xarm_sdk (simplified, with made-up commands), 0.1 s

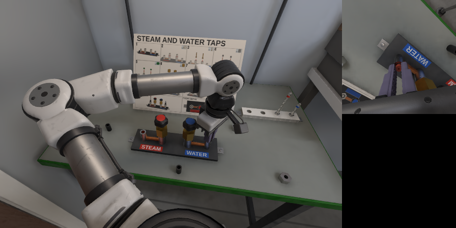R 590 -63 73, 1 0 -100, -79 62 0, 11. Base. Head 8 46. Camera 250 12 515, 69 10 -72, 15 -99 0
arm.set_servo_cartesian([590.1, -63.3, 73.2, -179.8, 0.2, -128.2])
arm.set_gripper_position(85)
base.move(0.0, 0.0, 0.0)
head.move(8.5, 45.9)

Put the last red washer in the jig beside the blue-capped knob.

arm.set_servo_cartesian([590.2, -63.3, 68.8, -179.7, 0.2, -128.2])
arm.set_gripper_position(53)
base.move(0.0, 0.1, 0.0)
